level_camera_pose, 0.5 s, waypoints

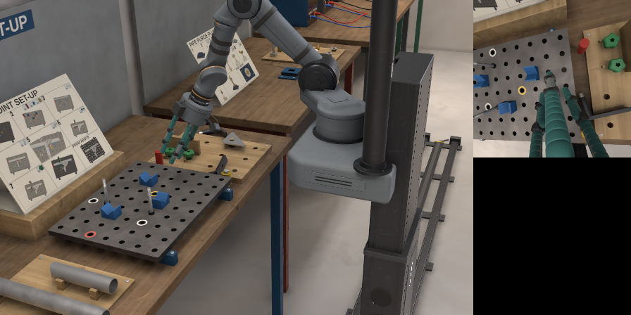R -230 813 1662, -48 88 -1, -15 -7 99, 48. Base. Camera 917, -2 45 89, 100 4 0
R442703666452588499485493599048 B500500500

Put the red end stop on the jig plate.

R443703682442581506534518592048
